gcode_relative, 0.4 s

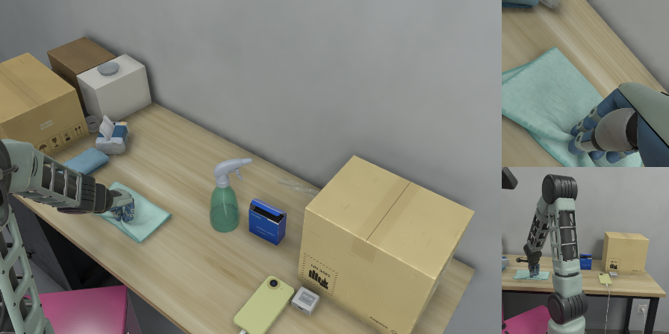R 370 377 17, 0 0 -100, 59 81 0, 0, tips 13 33 106, 18 45 106, 3 44 106, -11 38 102, -24 40 92. Camera 618 -476 976, 9 72 -69, 99 -12 0

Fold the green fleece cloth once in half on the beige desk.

G91 G1 X-0.1 Y0.7 Z1.8 A-0.2 B0.0 C0.0 S0.0
